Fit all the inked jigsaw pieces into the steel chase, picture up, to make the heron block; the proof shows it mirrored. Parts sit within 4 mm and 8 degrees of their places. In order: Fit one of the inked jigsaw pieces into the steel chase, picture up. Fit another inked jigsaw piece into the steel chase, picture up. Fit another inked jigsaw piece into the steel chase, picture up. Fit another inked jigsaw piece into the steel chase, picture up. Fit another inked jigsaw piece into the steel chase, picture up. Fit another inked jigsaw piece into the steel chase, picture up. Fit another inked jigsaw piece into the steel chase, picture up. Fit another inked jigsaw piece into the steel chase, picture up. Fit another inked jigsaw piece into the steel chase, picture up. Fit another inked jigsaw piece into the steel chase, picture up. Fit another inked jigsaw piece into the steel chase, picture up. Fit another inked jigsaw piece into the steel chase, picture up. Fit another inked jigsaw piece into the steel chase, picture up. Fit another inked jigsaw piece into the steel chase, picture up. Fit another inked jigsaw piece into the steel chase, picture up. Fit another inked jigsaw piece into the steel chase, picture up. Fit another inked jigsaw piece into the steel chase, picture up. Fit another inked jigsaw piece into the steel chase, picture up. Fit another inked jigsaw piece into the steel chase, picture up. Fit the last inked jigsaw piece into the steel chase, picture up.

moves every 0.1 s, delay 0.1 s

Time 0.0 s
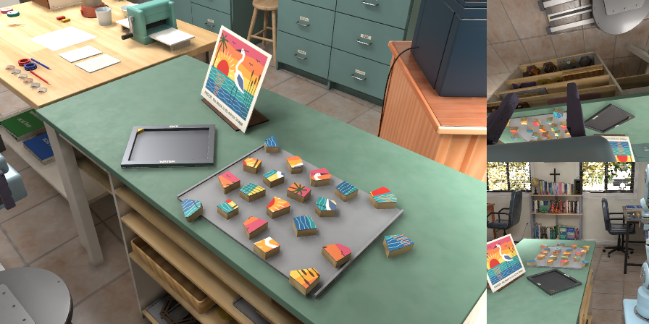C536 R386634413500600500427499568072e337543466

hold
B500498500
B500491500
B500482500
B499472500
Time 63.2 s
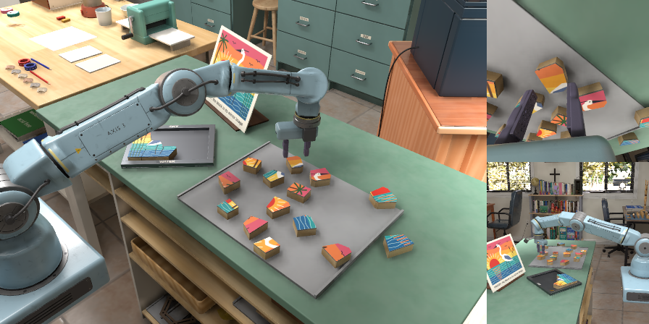C536 R542678500500600500599500512044e468613468

R500500501500500500500
hold
hold
R499505499
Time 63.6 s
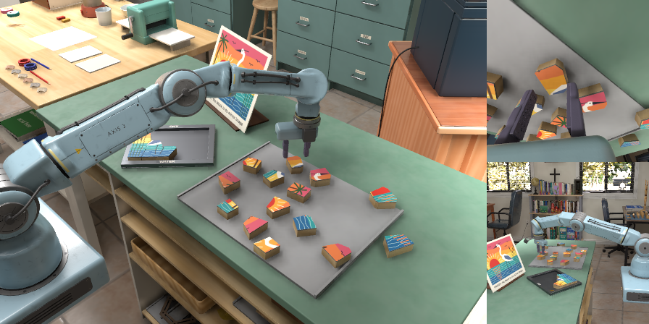C536 R542678500500600500599500512044e468613468

R499511500
R499512500
R499509500
R499506500
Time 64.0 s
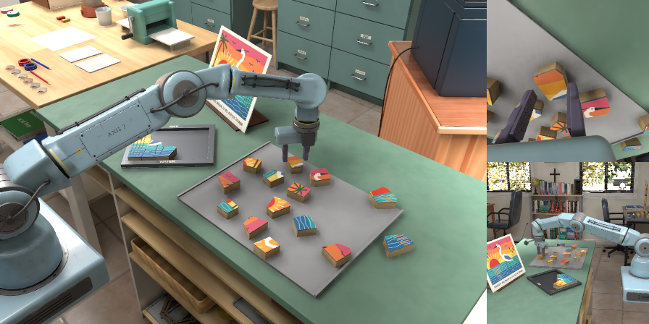C536 R541682500500600500599500512044e468614469

R499505500
hold
R499501500500500500487
R500500500
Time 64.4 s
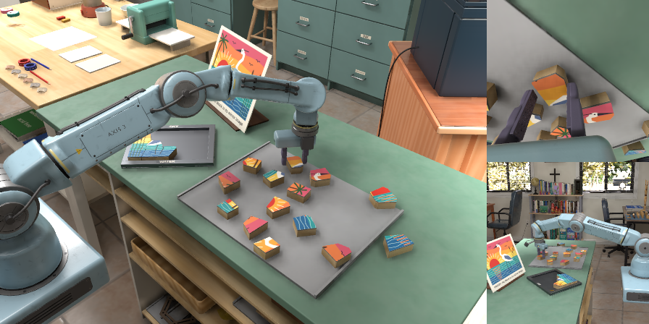C536 R541683500500600500599500512044e467614469

hold
hold
hold
hold
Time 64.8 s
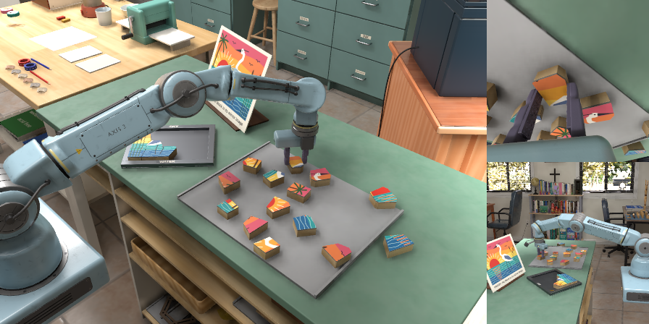C536 R541684500500600500599500512036e467614469

R500500500500500500490
hold
R500499500
R500495500
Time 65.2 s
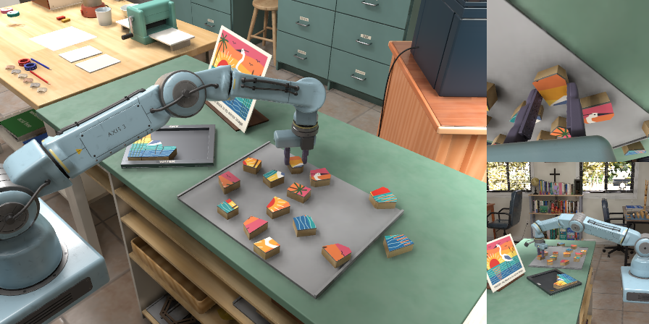C536 R541683500500600500599500512036e467614469

R500489500
R500483500
R499479500
R495481501
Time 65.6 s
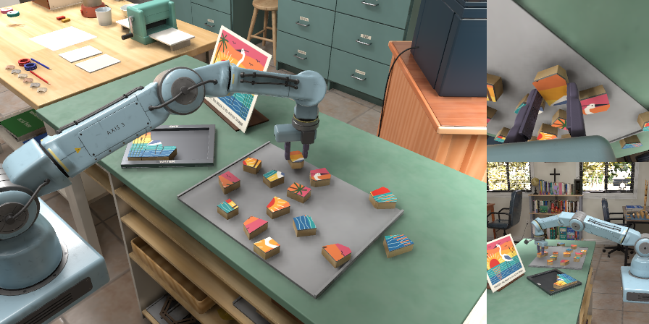C536 R541677500500600500599500512036e467611469

R489485504
R477490509
R463494513499500501500
R452497517499501502500
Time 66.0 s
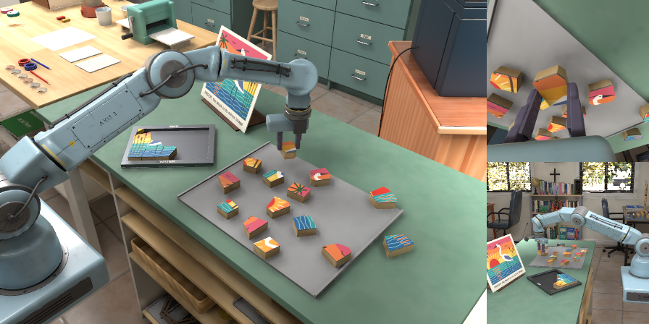C536 R531672504499600500599501512036e458600473

R445499520500501503500
R442499521
R443500520499500502500
R444500520499501503500
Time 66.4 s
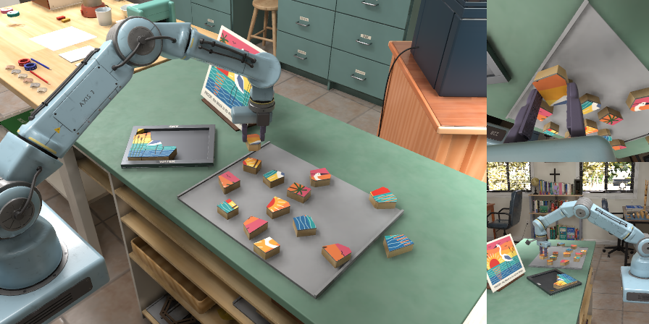C536 R506672512497600500599504511036e441586480

R444500521500501503500
R443500520500500502500
R443500521499500502500
R443500521499501503500
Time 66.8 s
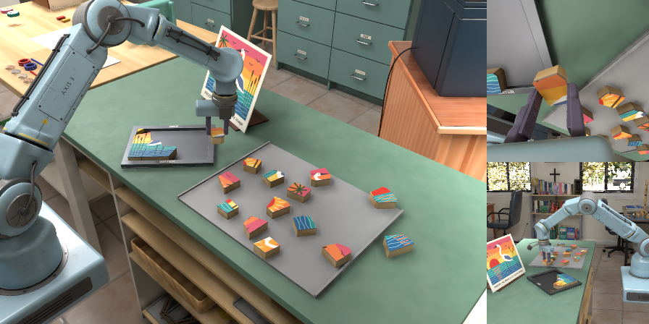C536 R481672521493600499599507510036e424579484

R444500520500501503500e470487504
R443500520e470488503
R444500520500500502500
R450502519500500503500
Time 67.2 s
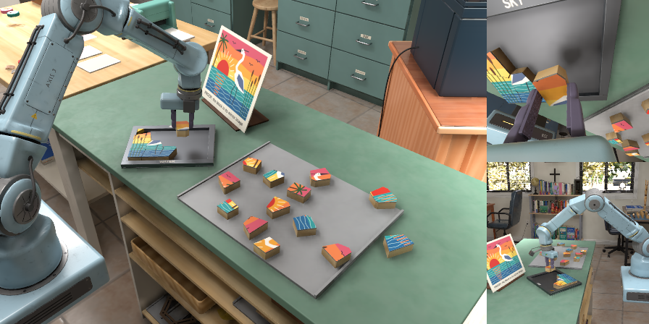C536 R456672530490600499599510509036e410574486

R459504515
R472506510
R485507505499501501500
R495507502
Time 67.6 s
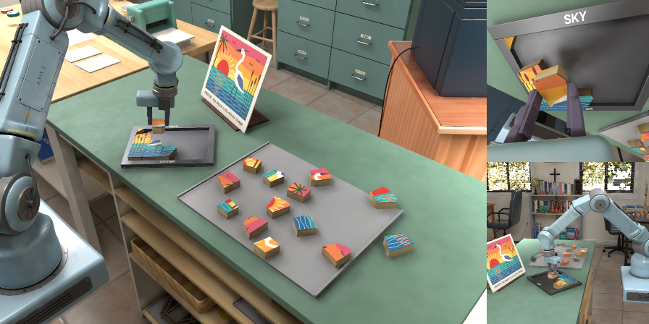C536 R442674534488599498599512509036e403574488

R499505501
R500503500
hold
hold
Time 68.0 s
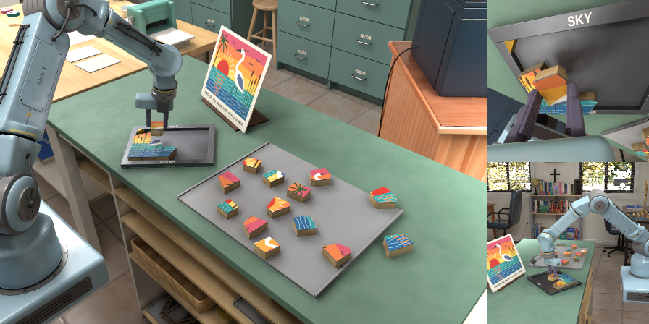C536 R442676534488599498599512508036e404575488

R500499500
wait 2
R501503501501499501500
R501506502501499503500
R501509501
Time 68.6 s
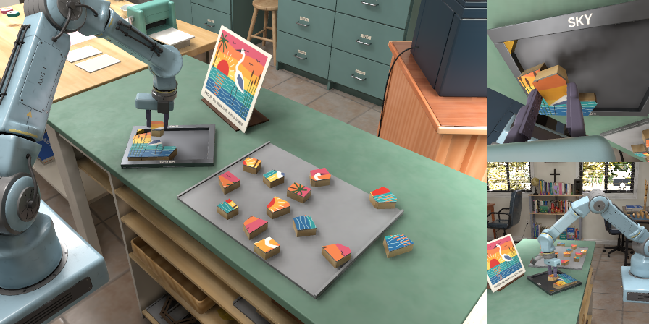C536 R442677535486599499599514509036e405575489

R500512500
R499514499
R499514499
R499510498
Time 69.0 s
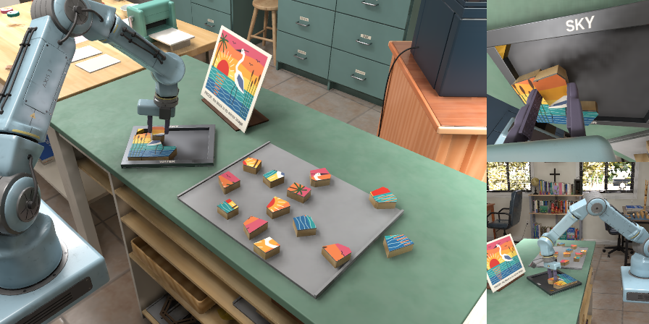C536 R442682535485599499598515509036e406578491

R499505498
R499502499
hold
hold
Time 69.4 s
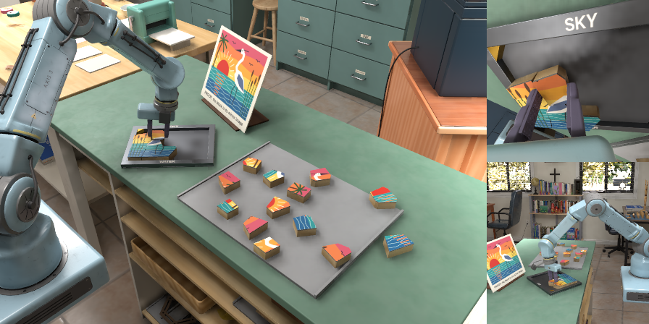C536 R442684534485599499598515509036e406579491

hold
R500500500500500500510
R500500500500500500505
hold
hold
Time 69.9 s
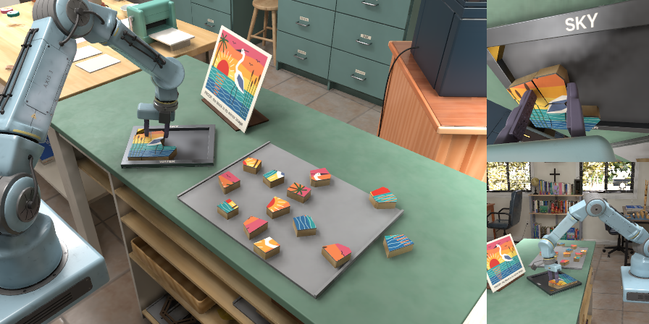C536 R442684534485599499598515509041e406579491

R500499500
R501496500
R501493500
R500489500
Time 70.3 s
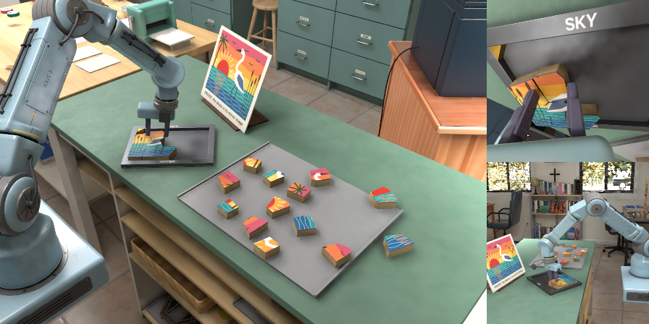C536 R442682534485599499598515509041e406578490

R502484498500501500504
R506479496500503500500
R516480489500506499500
R529486481500511498500
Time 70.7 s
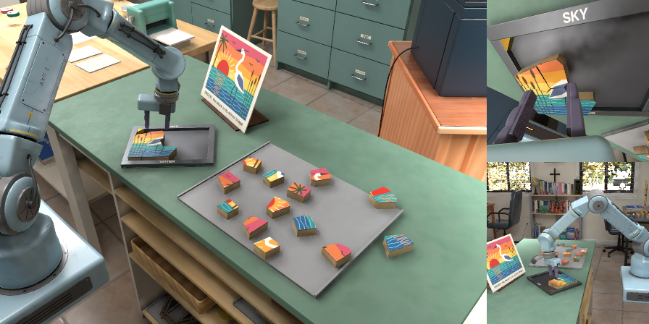C536 R445674532486599500599514505045e406573487

R541492473500515498500
R549497467500518498500
R553499464499520497500
R554500464499521497500
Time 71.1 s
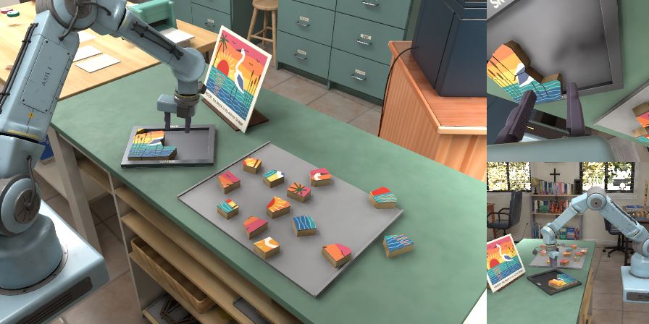C536 R466672518490599502597510478045e415572483

R554500464499521497500
R555500463499520497500
R555500464499520497500
R554500464498520498500
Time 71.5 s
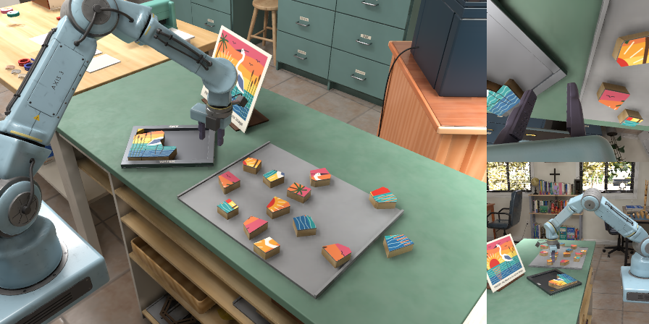C536 R490672503495600503586506449045e427576480

R553500464498520498500
R553501464498521497500
R550502466498519497500
R545504470498516498500
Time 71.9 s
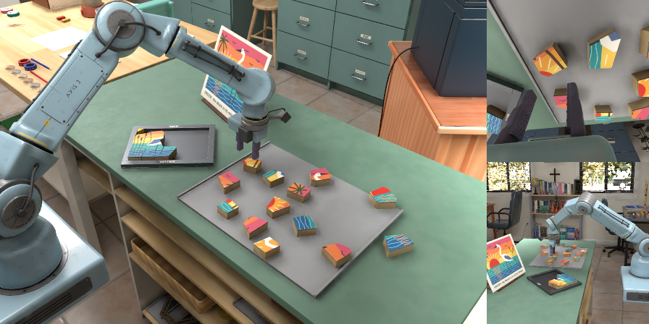C536 R514673487499600501566501425045e442584478

R534506478499512499500
R520509487499508499500
R508509494
R503508498500501499500
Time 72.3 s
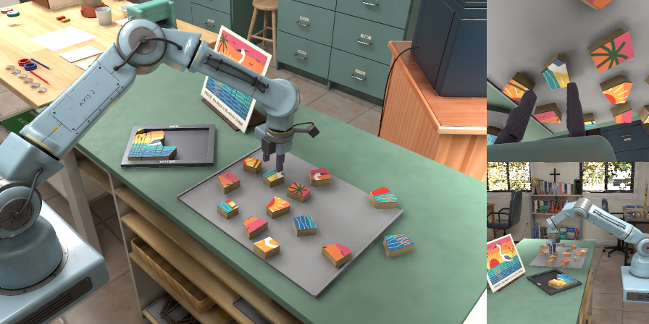C536 R524676480500600499556499417045e449591476

R501505500
hold
hold
hold
R499506500
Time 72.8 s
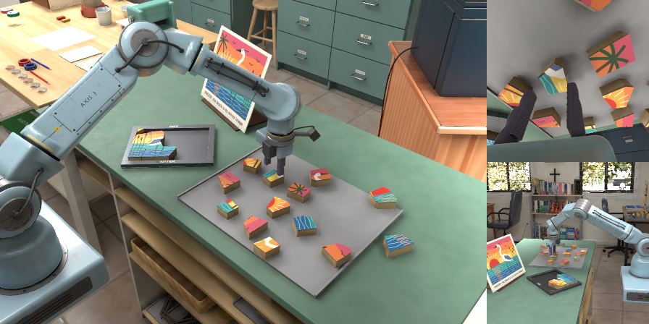C536 R524677480501600500556499417045e450592476

R499511500500501500500
R500512500
R500510500
R499507500
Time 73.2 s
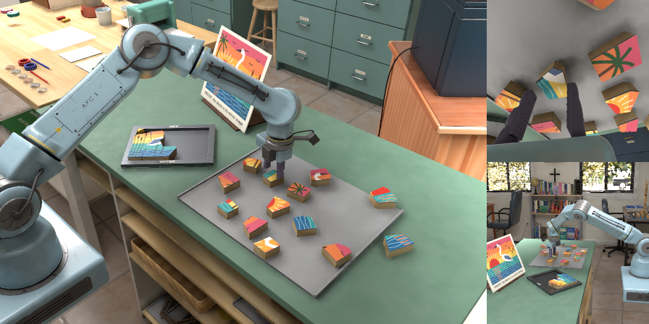C536 R524681480501600500555499416045e450594477

R499505501
hold
R500501501500500500487
hold
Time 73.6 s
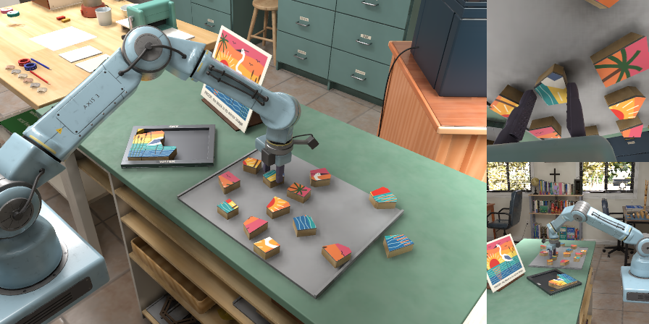C536 R524683480501600500555499416045e450595478

hold
hold
hold
hold
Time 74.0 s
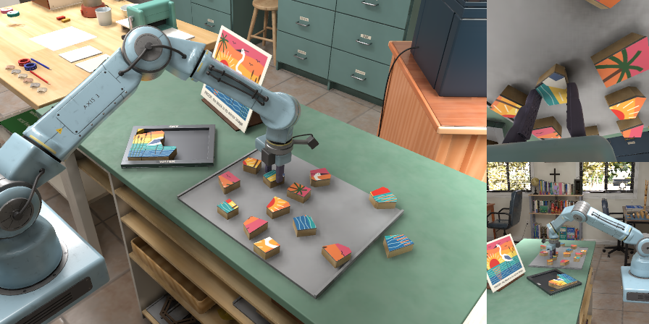C536 R524683481501600500555499416037e450595478

R500500500500500500490
hold
R500499500
R500495500
R500490500
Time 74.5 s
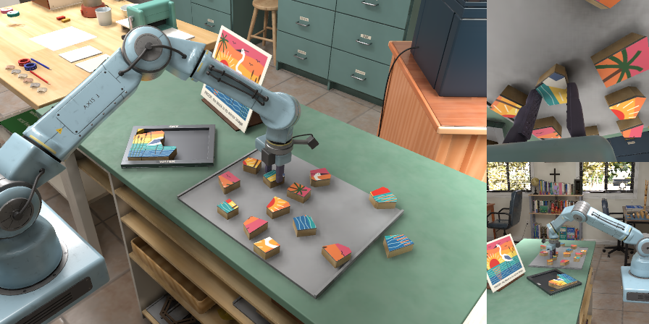C536 R524683481501600500555499416036e450594477

R500483500
R500479500500499500500
R497481502500497501500
R493486504500494501500
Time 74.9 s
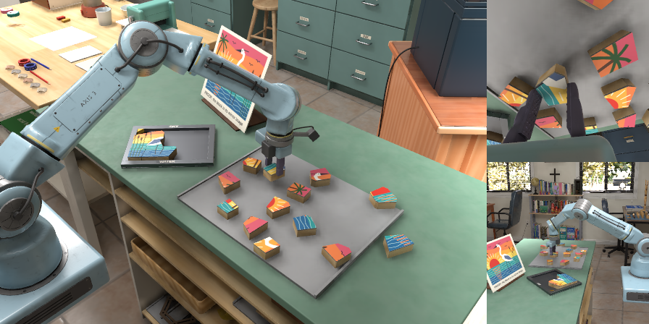C536 R523675481501600500556500417036e448590476

R484491510500485501500
R475494516501477501500
R468497522501470501500
R464499525501466501500
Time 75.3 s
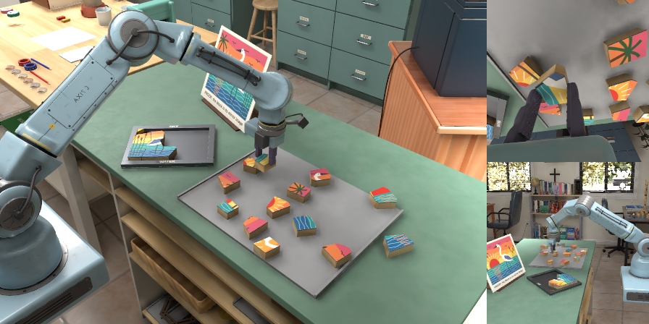C536 R515672486499600501576501435036e442583476

R462500526501464502500
R462500526501464502500
R462500526500463502500
R462500526500463502500
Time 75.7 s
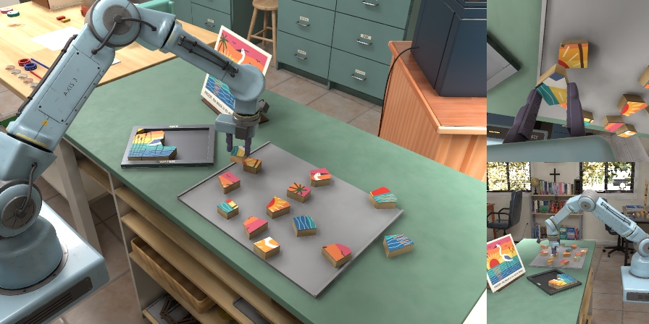C536 R498672497496600501599504485036e433575476

R462500526500464502500
R462500525499464502500
R461499526499464502500
R462500526499464502500
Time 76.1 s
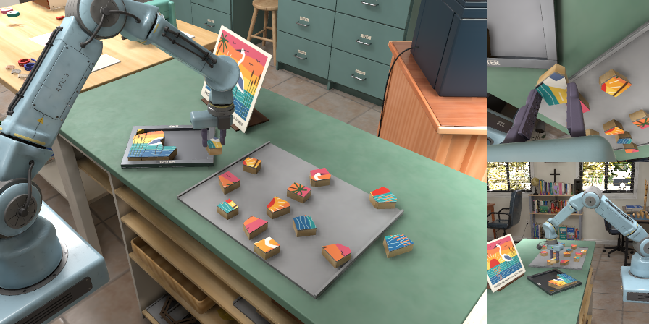C536 R481672509494600497591507540036e426572477

R463500525499465502500e488496502
R463500526498465502500e488497503
R462500526498464501500
R462500526498464501500
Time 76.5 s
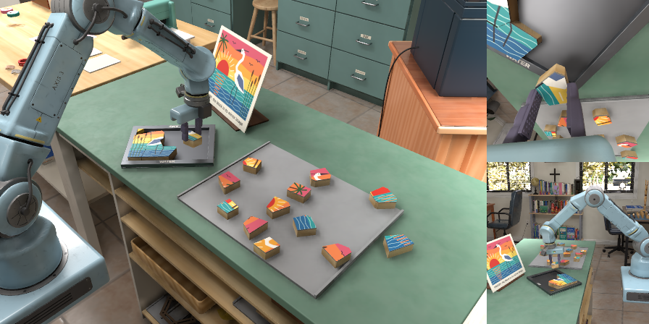C536 R464672520494599492556510582036e420570478

R466502522499468501500
R472504519499474500500
R482506512499483500500
R490508507499490500500
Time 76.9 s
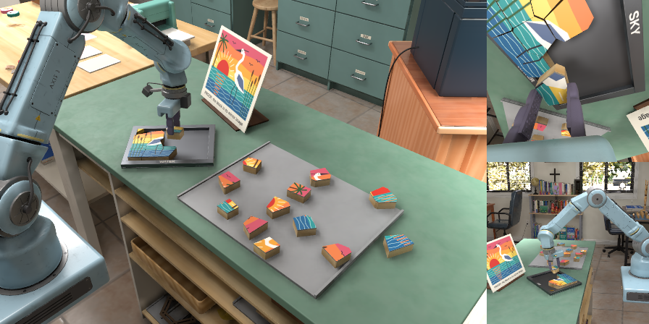C536 R450673529498599488513513598036e415571482

R497507502
R499505501
hold
R500501500
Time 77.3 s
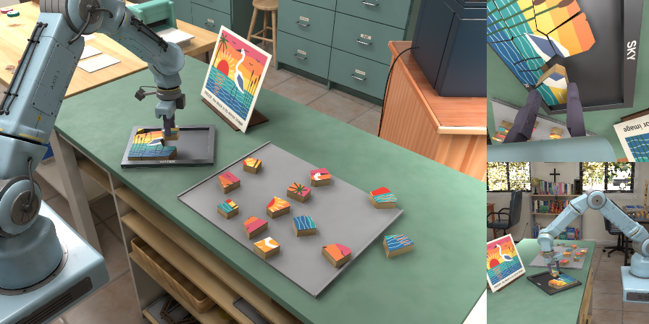C536 R449675530499599487509513599036e415572483

hold
hold
R499502500501499501500
R499505500
R500509500
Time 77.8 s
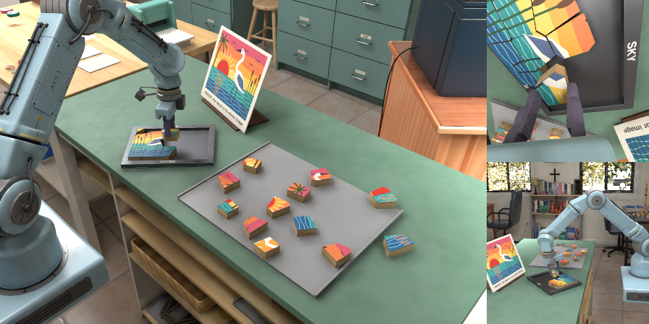C536 R448676530498599488509512599036e416573483

R500512500501500500500
R498514499
R497514498
R497510499
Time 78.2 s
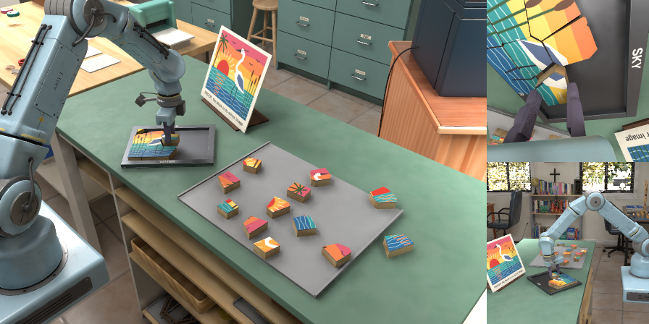C536 R448682530498599489509511599036e417575485

R497505499
hold
R499500500
hold
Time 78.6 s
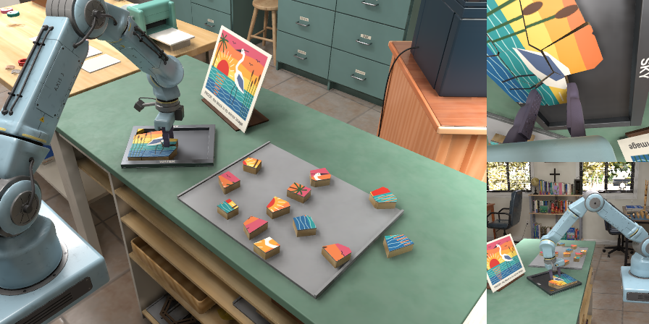C536 R447684529498599489509511599036e416575485

hold
R500500500500500500510
R500500500500500500505
hold
hold
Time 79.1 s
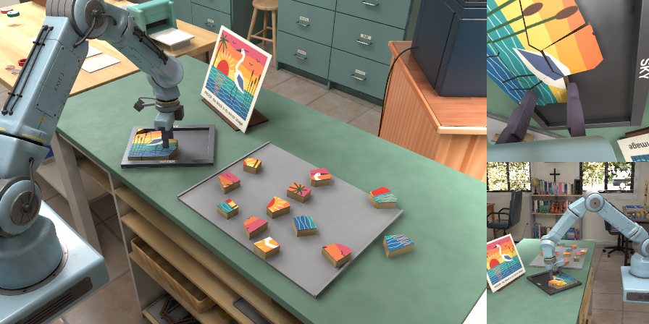C536 R447684529498599489509511599042e416575485

R500499500
R500497500
R500493501
R500489501
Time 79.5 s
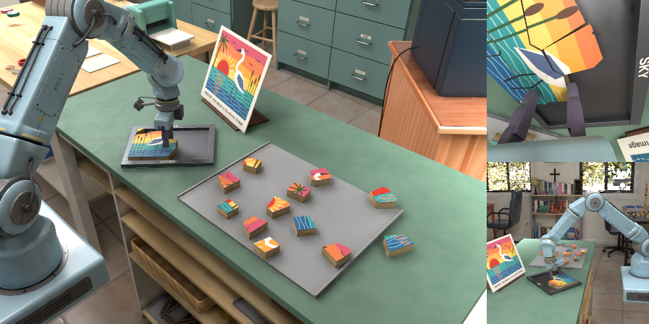C536 R447682529498599489509511599042e416575485

R501484498500501500500
R503479494500503500500
R509480485500509500500
R517485472501518500500
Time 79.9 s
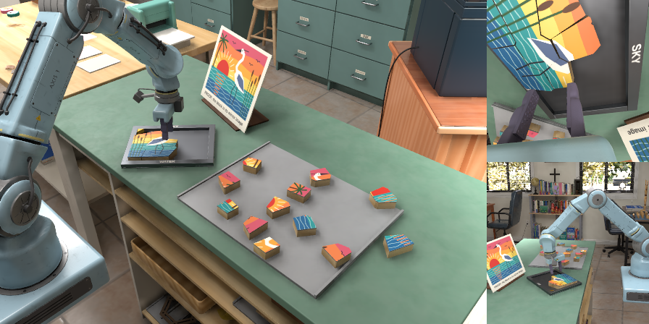C536 R449674526497599489515511598042e415570480

R524491462501525500500
R529496454501529500500
R532500449501532499500
R533501448501533499500
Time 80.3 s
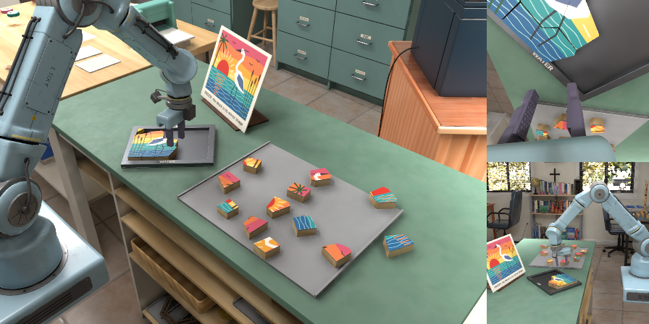C536 R461672507494600493555509583042e420564471

R531500449501532499500
R532500449501532499500
R532500449501532499500
R532500449500533499500
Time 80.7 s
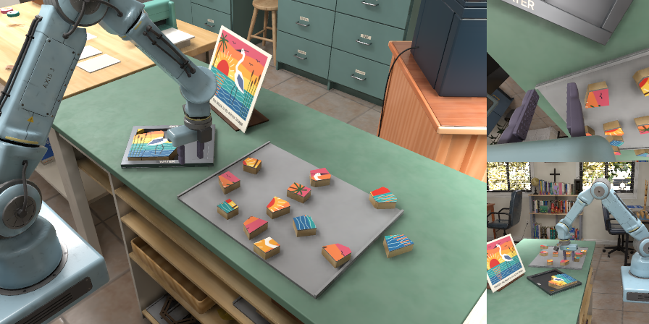C536 R476672485494600498588507547042e427561463

R532500448500533498500
R532500449500532498500
R532500449500532499500
R532500449500532499500
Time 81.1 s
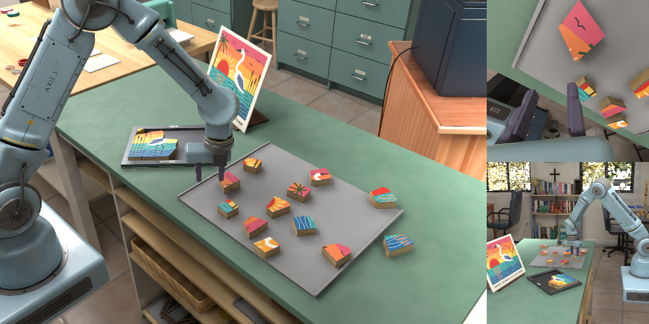C536 R490672462495600501600505498042e435562457

R531501450499532498500
R532500449499533498500
R532500449499533499500
R532500449499532499500
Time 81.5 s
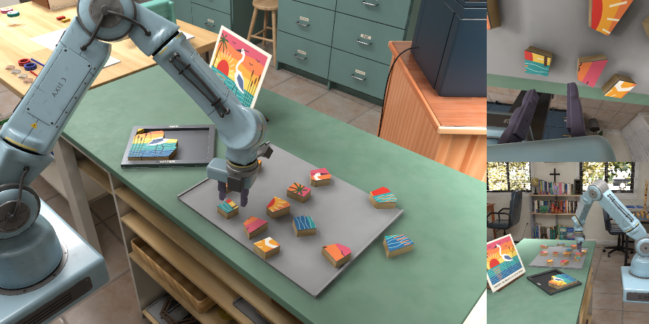C536 R504672439498600501586502450042e445567453

R530502452499530498500e526515486
R527504457499527499500
R519506468499520499500
R511509482499511499500
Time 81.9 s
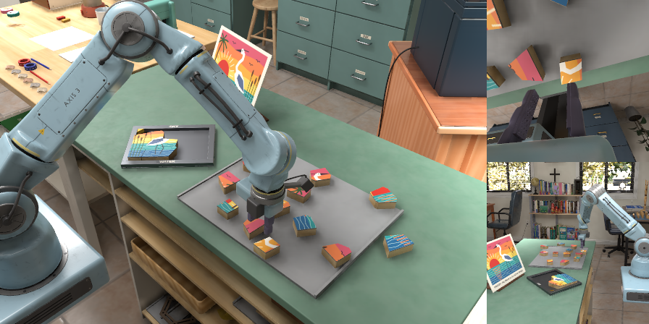C536 R516674421500600500560500420042e456574448

R505509492500505499500
R502508498500502500500
R501505500
R500502500
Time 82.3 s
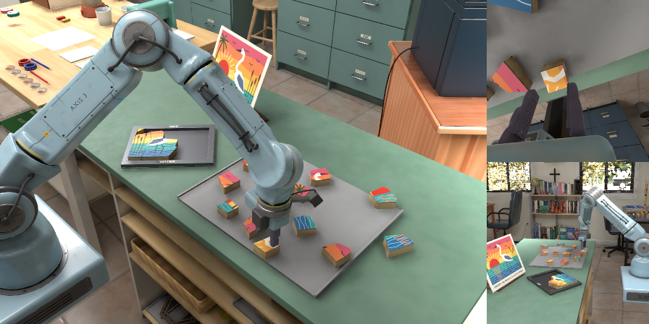C536 R517677419500600500556500417042e458577448

hold
hold
hold
R500506500
R500511500
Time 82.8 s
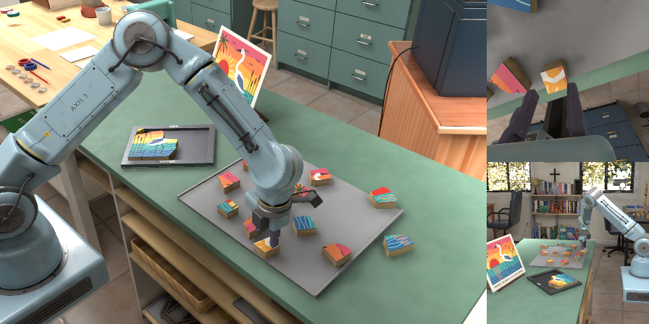C536 R517678419500600500556500417042e459577448

R500512500
R500509500
R500506501
R499505501
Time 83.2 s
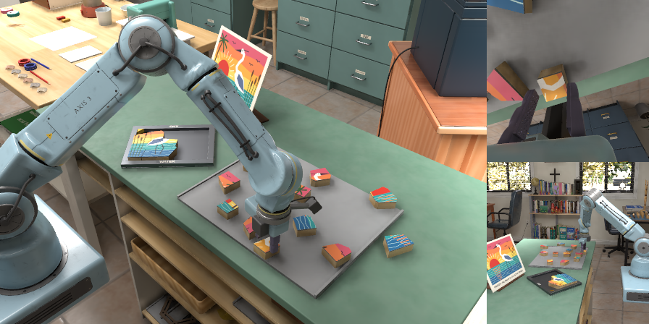C536 R517682419500600500556500417042e461579448

R499503501
R500501500500500500487
R500500500
hold
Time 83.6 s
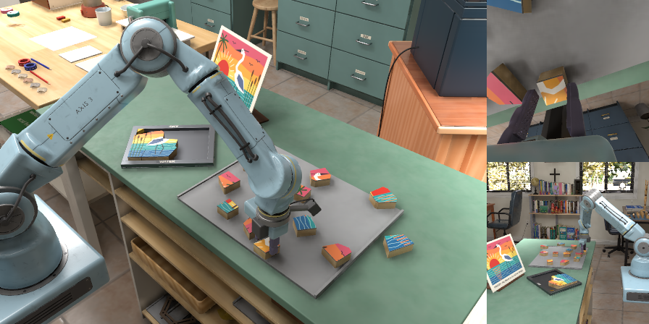C536 R517683419500600500556500417035e461580448

hold
hold
R500500500500500500492
R500499500500500500492
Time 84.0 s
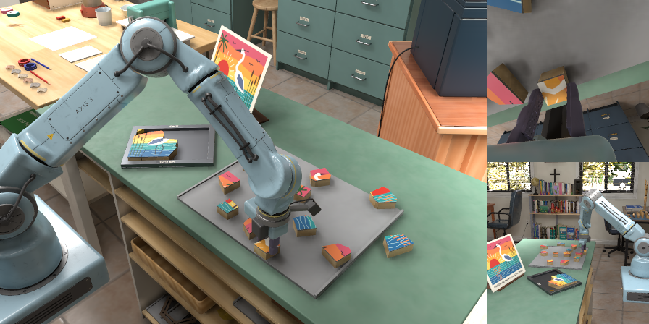C536 R517683419500600500556500417033e461580448

R500495500
R500490500
R500484500
R499479501500499500500
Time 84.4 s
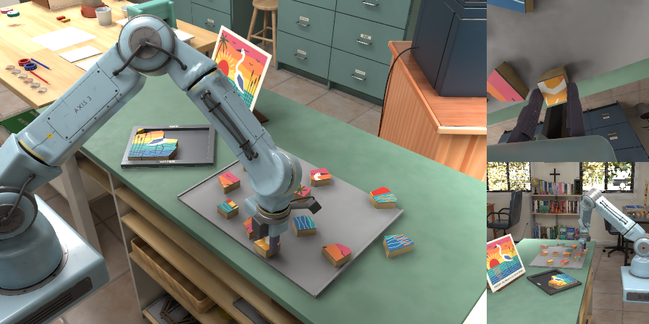C536 R517680419500600500556500417033e459577448

R497481504500497500500
R495486510500494500500
R488491523501487500500
R479495536501479501500
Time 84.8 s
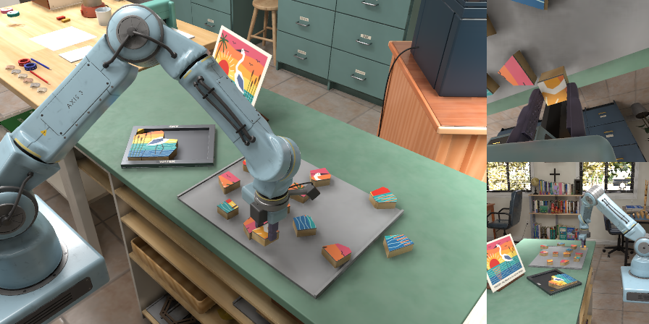C536 R515673422500600500562500421033e453572449

R473498546501472501500
R470499553501468502500
R469499555501467502500
R469500556501466502500
